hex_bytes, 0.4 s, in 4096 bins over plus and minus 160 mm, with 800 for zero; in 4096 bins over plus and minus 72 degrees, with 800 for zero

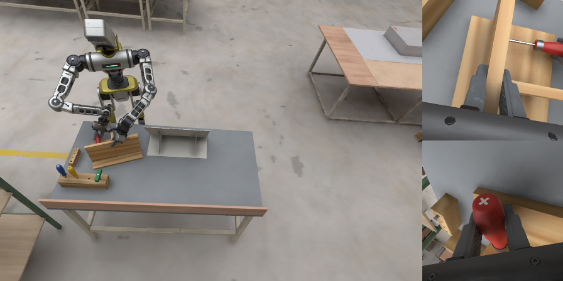R -661 1393 1014, -35 77 -53, 76 56 32, 27. L -507 1280 902, -56 80 -20, -33 1 94, 16. Base. Camera 1437, 8 79 60, 100 -10 0

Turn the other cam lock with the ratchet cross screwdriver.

80B8258085C27F7934FFF800800800800800800FFF800800800
